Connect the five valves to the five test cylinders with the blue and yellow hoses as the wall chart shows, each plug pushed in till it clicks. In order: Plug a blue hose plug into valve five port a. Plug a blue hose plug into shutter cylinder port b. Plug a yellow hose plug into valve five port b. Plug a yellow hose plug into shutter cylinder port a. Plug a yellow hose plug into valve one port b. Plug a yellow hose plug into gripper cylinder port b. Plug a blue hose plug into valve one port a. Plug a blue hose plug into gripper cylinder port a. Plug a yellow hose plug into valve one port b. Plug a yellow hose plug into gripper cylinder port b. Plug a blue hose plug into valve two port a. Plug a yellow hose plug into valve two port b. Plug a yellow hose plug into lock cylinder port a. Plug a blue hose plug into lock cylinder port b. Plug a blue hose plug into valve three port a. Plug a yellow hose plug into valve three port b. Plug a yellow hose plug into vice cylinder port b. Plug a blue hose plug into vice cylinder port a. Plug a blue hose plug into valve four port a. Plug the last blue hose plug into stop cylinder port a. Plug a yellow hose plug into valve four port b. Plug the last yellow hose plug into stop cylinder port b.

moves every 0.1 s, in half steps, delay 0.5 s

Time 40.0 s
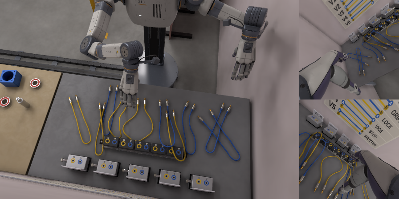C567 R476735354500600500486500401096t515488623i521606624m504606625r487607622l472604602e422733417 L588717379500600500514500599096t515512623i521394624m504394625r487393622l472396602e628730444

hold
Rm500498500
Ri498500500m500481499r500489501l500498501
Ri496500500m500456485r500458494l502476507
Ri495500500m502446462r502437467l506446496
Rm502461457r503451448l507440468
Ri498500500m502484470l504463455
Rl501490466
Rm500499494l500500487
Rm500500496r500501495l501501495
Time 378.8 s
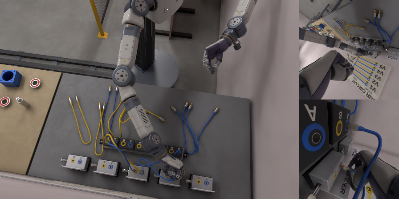C567 R522777263503548413600500503001t518534606i518556609m507545563r490543556l478542551e463732374 L563714372485497401586450489000t514454622i522449626m504451625r487449622l472447609e621691491

R496526500
R496528500
R498532500
R498530498
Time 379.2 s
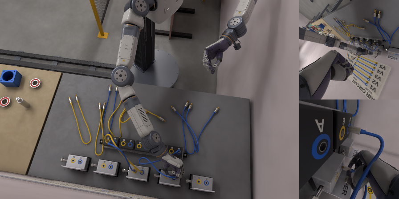C567 R522778264503548412600500503001t517535606i518556609m507545563r490543556l478542551e462733374 L563714372485497401586450489000t514454622i522449626m504451625r487449622l472447609e621691491

R496530498
R496530498
hold
hold
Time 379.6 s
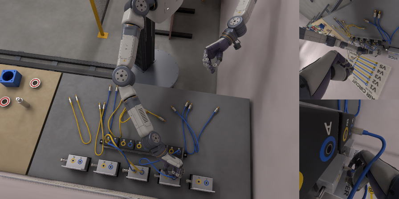C567 R522780264503548412600499503001t516535606i518557609m507545563r490543556l478542551e463735375 L563713373485496401586450489000t514454622i522449626m504451625r487449622l472447609e621691491

hold
hold
hold
Re504516506
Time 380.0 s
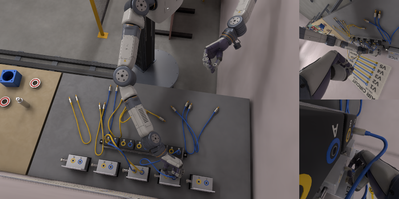C567 R522781264503548412600499503001t514535606i518557609m507545563r490543556l478542551e464736375 L563713373485496401586450489000t514454622i522449626m504451625r487449622l472447609e621691491

hold
Re508528510
Re511532512
Re513534511
Re515530511
hold
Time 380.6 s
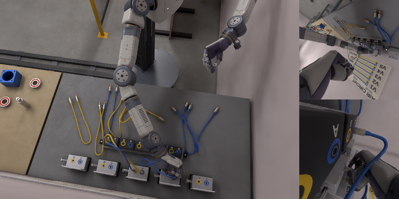C567 R522781264503548412600499503001t514535606i518557609m507545563r490543556l478542551e464737375 L563713373485496401586450489000t514454622i522449626m504451625r487449622l472447609e621691491

Re510518508
hold
hold
hold
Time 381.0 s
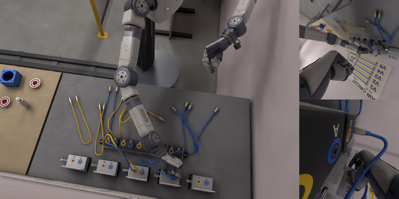C567 R522781264503548412600499503001t514535606i518557609m507545563r490543556l478542551e465741377 L563713373485496401586450489000t514454622i522449626m504451625r487449622l472447609e621691491

R498512500
R500500500t504515492i503484489
R502498500t501505498i501494497
R500500500t499499500i499501500
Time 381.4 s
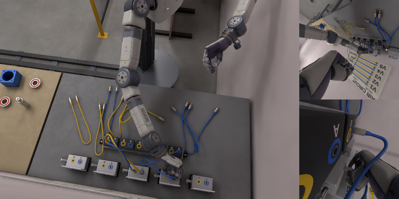C567 R522781264503548412600499503001t514535606i518557609m507545563r490543556l478542551e467744378 L563713373485496401586450489000t514454622i522449626m504451625r487449622l472447609e621691491

Rt499497500i499503500
Rt499495500i499505500
Rt501492500i499508498m500499505r500498504l500498504
Rt502496500i499506498m500500506r500499503l500499503
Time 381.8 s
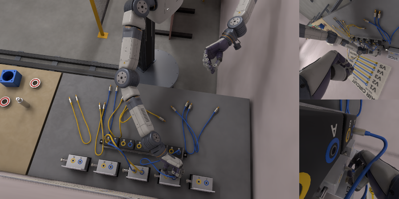C567 R522781264503548413600500503001t515535606i519557609m507545563r490543556l478542551e465743378 L563714372485497401586450489000t514454622i522449626m504451625r487449622l472447609e621691491

Rt503500500i500502499m500500506r500498506l501498505
R500498504t501495500i499506499m500500506r500499504l501500503
R499490516t499486505i498517506m500499505r500500504l500500503
R495480532t499482513i498525517r500500502l500500502
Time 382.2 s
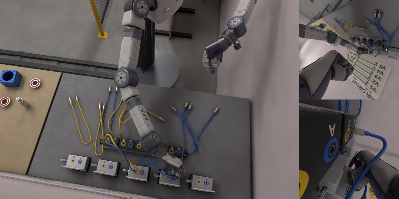C567 R522780264502548413600500503006t514532606i518560610m507545563r490543556l478542551e465743378 L563713372485497401586450489000t514454622i522449626m504451625r487449622l472447609e621691491

R490464550t499477517i499520516r500500502
R485454569t501483512r500500502l500500501
R478444583t501489504i500505501r500500502l500500501
R474444589t500496500r500499501
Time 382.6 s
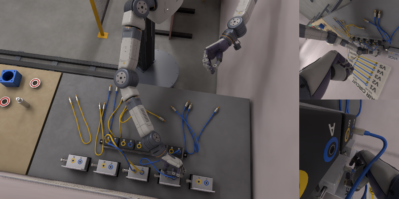C567 R522780264502549413600500503013t516527606i517567608m507544571r490541562l478540556e465743378 L563713372485497401586450489000t514454622i522449626m504451625r487449622l472447609e621691491

R472448583r500499501
R473456575t499499500i500501500
R475464565l501499501e447414520
R480476549502502496500
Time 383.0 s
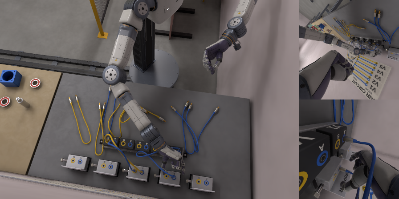C567 R520774273502548412600501503053t515501624i515593625m507543574r490541565l478540558e449736380 L563714372485497401586450489000t514454622i522449626m504451625r487449622l472447609e621691491

R489486533504504496500
R493492526506506494500
R493490524506506494500
R491492526506506494500
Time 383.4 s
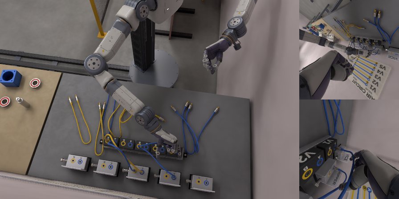C567 R514764290502548412600501503058t515497624i515597625m507543574r490540566l478540559e431722385 L563714372485497401586450489000t514454622i522449626m504451625r487449622l472447609e621691491

R487490529510510490500
R484488535513518483500
R482490539519524479500
R484492541521526477500
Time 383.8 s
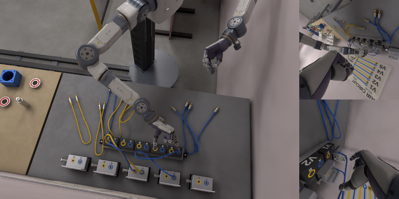C567 R512760299501549413600498500058t515496624i515597625m507543574r490540566l479539560e426706387 L563714372485497401586450489000t514454622i522449626m504451625r487449622l472447609e621691491

R484492539521526475500e493466514
R486492537519526475500
R485492533519526477500
R487492533521526477500
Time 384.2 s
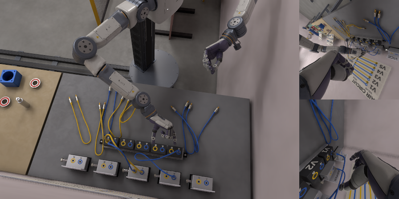C567 R509758305499555416599491493058t515496624i515597625m507543574r490540566l479539560e425697388 L563714372485497401586450489000t514454622i522449626m504451625r487449622l472447609e621691491

R487492533521526475500t500507499i500491496
R487494533521526475500t500512494i500487491
R489494531519526477500t500513489i501485483
R491496530519528479500t501512484i501489487
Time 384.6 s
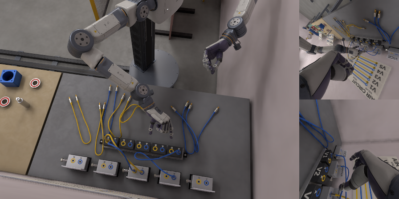C567 R506757312495565424594478475058t515496624i515597625m507543574r490540566l479539560e422690392 L563714372485497401586450489000t514454622i522449626m504451625r487449622l472447609e621691491

R491498530517530481500t501511488i501490493
R493498530515532483500t501512493i501490498
R497500532513534483500t501510497i501494499
R501502532513534483500t501509499i501495500
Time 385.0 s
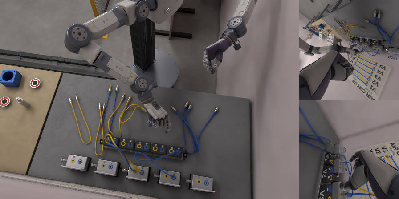C567 R503755320495577437581467452046t515504623i515587621m507543574r490540566l479539560e420686395 L563714372485497401586450489000t514454622i522449626m504451625r487449622l472447609e621691491

R503506532513536485500t500498500i500499500
R503510528513536485500t500500499i501494498m500500499r500501498l500500498
R505516526513534485500t500501500i500498500m500500501r500501500l501500500
R505520524513534485500l500500501
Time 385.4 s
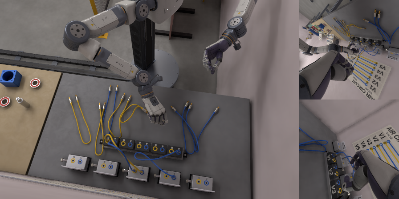C567 R502755326495585447567463435026t516518608i516574608m507543574r490540566l479539560e419685397 L563714372485497401586450489000t514454622i522449626m504451625r487449622l472447609e621691491

R505522522513534485500t500501500i500499500r500500501l500500501
R505528520513536483500t500506498i501493497m500500498r500500498l500500498
R505530516513536485500t500501500i500499500m500501500r500499500l501500500
R505532514513534485500i499502501l500500501
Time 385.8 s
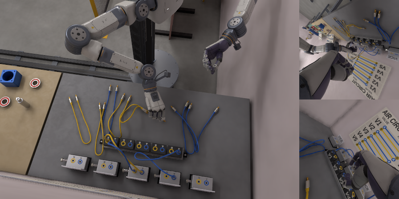C567 R502756334493590458541464416016t517524606i517567607m507543573r490540566l479539559e420689394 L563714372485497401586450489000t514454622i522449626m504451625r487449622l472447609e621691491

R505532514513534485500t500499501i499504502r500500501
R503536514513536485500
R503536512513536485500
R503540512513534485500
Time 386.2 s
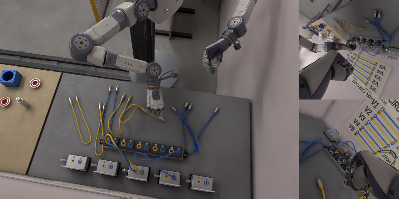C567 R503761339494595468515470406010t517528606i518563606m507543574r490541566l479539559e422698390 L563714372485497401586450489000t514454622i522449626m504451625r487449622l472447609e621691491

R502544510513534485500
R502546510513534485500
R502550508511532485500
R502554506509526488500
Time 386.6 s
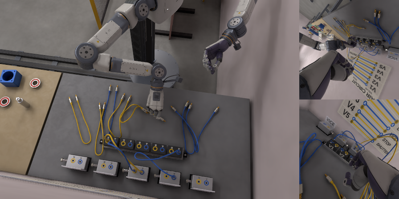C567 R504768342498598479488479403011t517529606i517565608m507544574r490540566l479539560e426708387 L563714372485497401586450489000t514454622i522449626m504451625r487449622l472447609e621691491

R502552504506516494500
R502542502502508498500
R502528500
R502514498
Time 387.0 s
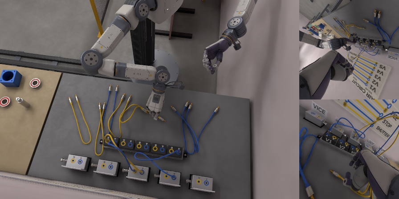C567 R504776345505599488463490408011t517529606i517565608m507544574r490540566l479539560e430716384 L563714372485497401586450489000t514454622i522449626m504451625r487449622l472447609e621691491

hold
hold
R500498500
hold
